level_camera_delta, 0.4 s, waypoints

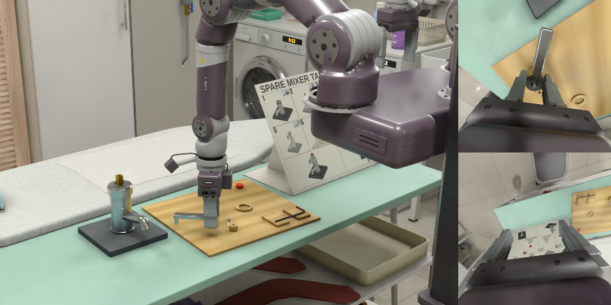R 393 401 1692, 0 100 0, -81 0 -58, 94. L -39 714 1473, 0 100 1, 9 -1 100, 35. Base. Camera 1621, 0 35 94, 100 0 0

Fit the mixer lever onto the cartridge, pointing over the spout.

R501500500 L468434501500450500465 B500500500
